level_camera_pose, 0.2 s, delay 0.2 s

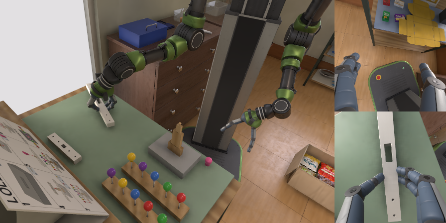R -211 634 736, -13 97 22, 87 0 50, 24, tips 0 -20 144, 12 21 146, -12 21 146. L 403 750 721, -44 84 -32, -76 -16 63, 126, tips 0 75 145, 12 -74 147, -12 -74 147. Base. Camera 1455, 7 65 76, 99 -10 0
R447658434487597522587500550024t500500500i500500500m500500500 L601687430456584468424484563126t500500500i500500500m500500500 B500500500

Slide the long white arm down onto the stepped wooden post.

R455643429486597522585500553009t500524490i500480492m500479493
